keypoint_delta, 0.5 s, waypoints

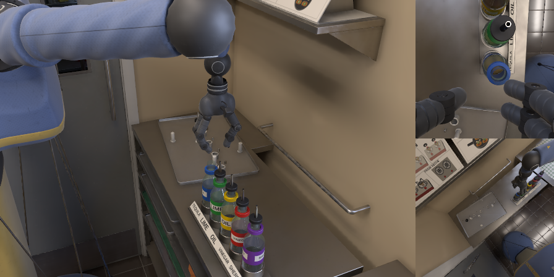R 26 660 1107, 0 100 -1, -95 0 -31, 42, tips 0 -33 176, 15 32 178, -15 31 178. Base. Camera 919, 0 50 86, 100 0 0

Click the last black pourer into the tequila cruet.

R484533625505501501496501499t500500499i500500500m500501500 B500500500
